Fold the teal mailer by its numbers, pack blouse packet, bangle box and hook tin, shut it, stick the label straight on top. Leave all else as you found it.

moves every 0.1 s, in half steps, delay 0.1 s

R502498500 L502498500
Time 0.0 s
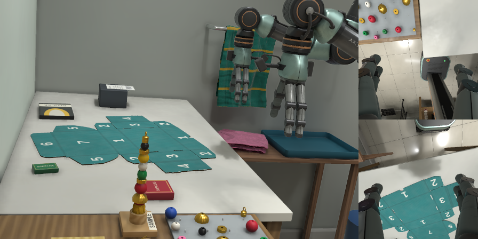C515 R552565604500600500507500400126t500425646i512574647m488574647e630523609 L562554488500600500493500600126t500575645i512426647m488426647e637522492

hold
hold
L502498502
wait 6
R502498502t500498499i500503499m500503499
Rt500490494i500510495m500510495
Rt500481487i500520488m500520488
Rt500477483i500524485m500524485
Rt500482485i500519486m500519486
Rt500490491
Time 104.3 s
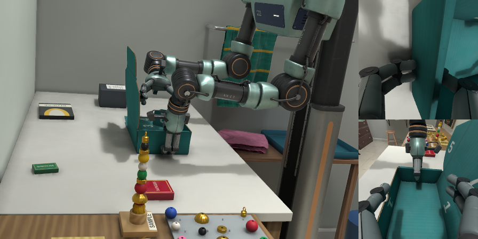C515 R497580610519540410404487474102t500440645i512559647m488559647e565554681 L505607576486593535481463591009t500515630i512489631m488489631e592555573

R515498509 L518498496
hold
hold
hold
R501500506502502498500 Lt500498499i500502499m500502499
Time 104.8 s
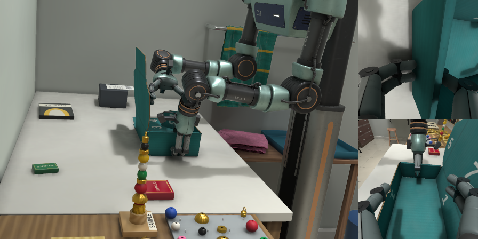C515 R500580611520541411404488473102t500440645i512559647m488559647e566555682 L508607575487593535481462591009t500515630i512489631m488489631e594555572

R497500512505504494500 Lt500500501i500500501m500501500
R492502517505504488500 L502496502t500502500i500498500m500498500
R490504523507504487500 L500492502t500503500i500497500m500497500
R488504537509504489500 L500478504t500504499i500496499m500496499
R485500549513504495500 L502462504498500500500t500507500i500491500m500491500
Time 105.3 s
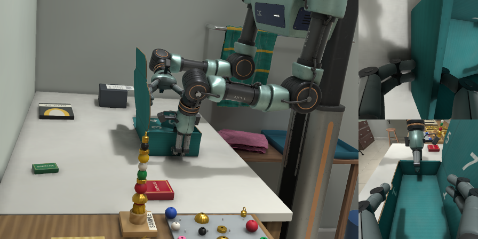C515 R499581615520543412403496475102t500440645i512559647m488559647e564555685 L508607575486592536481462591013t500517630i512487631m488487631e594555572

R484498567516502500500 L501440506t500514500i500484500m500484500
R482498579520502502500 L501426508496500500500t500516505i500478508m500478508
R484500581520500504500 L499424510496510504500t500518512i500479514m500479514
R485502575518500506500 L499434512495526510500t500516514i500486512m500486512
R489504557516500506500 L496458518496552522500
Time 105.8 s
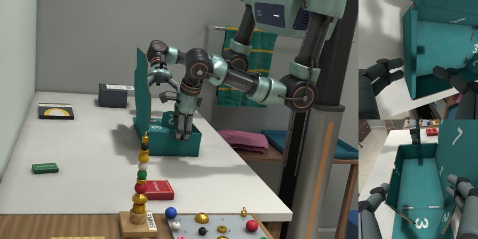C515 R494581635519557420403500477102t500440645i512559647m488559647e559553702 L508590577486593533486465593061t500539639i512461642m488461642e590554577

R492508537512500503500 L496482524497572534500i500495503m500495503
R495510528510500501500 L495492528496582538500
R495510528510500503500 L496494526496584540500
R495510530510500503500 L494494526496586540500
R495510530510500503500 L494496526496586540500t500501499
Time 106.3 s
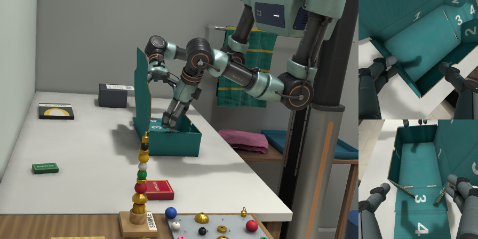C515 R491584644517565426403500477102t500440645i512559647m488559647e558552707 L506585583483590540550473582075t500546646i512454646m488454646e590554579

R495510530510500501500 L493494527496586540500
R495510528510500501500 L493498527496580538500t500501500
R496516526510500503500 L494518526497570532500
R496522524510500503500 L496542522498554524500
R498528522510500503500 L498566516499532514500
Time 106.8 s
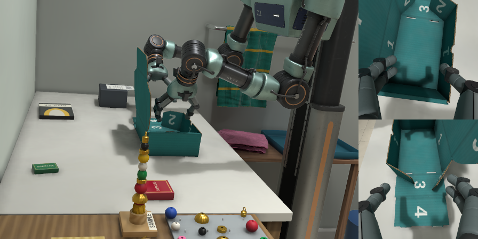C515 R489588652516571432403500477102t500440645i512559647m488559647e557550711 L504586590486586549597501526077t500548645i512454646m488454646e587554581

R498528516510500503500 L499576512
R499526510508500503500 L501576508
R498520504 L502562504
R496514502502500500500 L502544502
R496508500502500500500 L502530500
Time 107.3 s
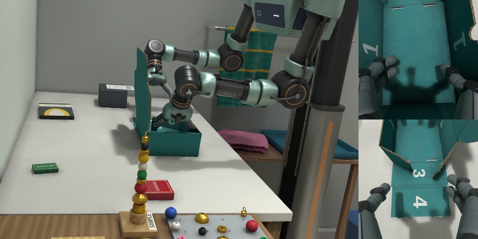C515 R488595656514576437403500477102t500440645i512559647m488559647e557550711 L503604593488586550599507512077t500548645i512454646m488454646e588554582

L502514498
Lt500499500
hold
R500500498
Lt500499501
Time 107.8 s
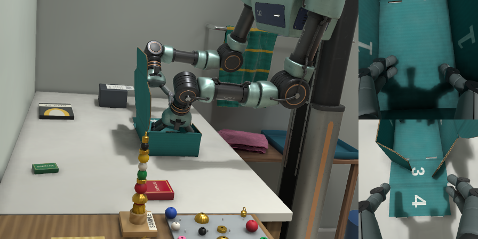C515 R488596656514577437403500477102t500440645i512559647m488559647e557550710 L503607593488585551599507512077t500548645i512454646m488454646e588554581

R505506490 Lt500498501
R508512481
R513518467500502500500 Lm500500501
R514520459
R515514451500502500500
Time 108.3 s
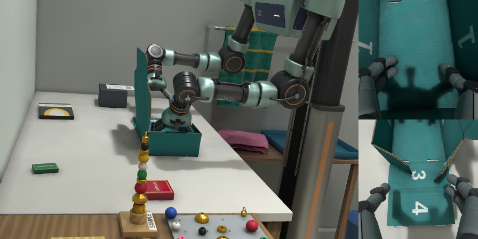C515 R489600651514576437402500478102t500440645i512559647m488559647e558552706 L503607593488585551599506512077t500548645i512454646m488454647e588554581

R513506447
R513502445
R513500443 Lt500497500
R513498443
R513496443 Lt500497501
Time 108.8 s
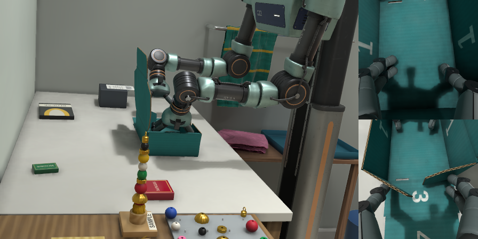C515 R493601638514577437402500479102t500440645i512559647m488559647e562554694 L503607593488585550599507513077t500548645i512454646m488454647e588554581

R514498439
R514498437
R513498447 L502510500
R510498463 Lt500497500
R506500480t500498500 Lm500500499
